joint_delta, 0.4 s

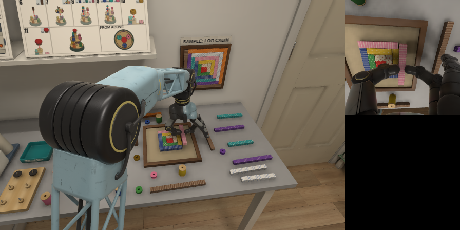R joints -4 23 -10 92 1 64 63, 733 -54 48, 2 -5 -100, 37 -93 6, 10, tips 0 -18 158, 30 104 172, 0 15 160, -30 102 173. Torso joints 141. Camera 92 -165 679, 75 19 -63, 25 -97 1

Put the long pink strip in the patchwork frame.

R505502501505503490492490t500502499i500508495m500496498r500509495
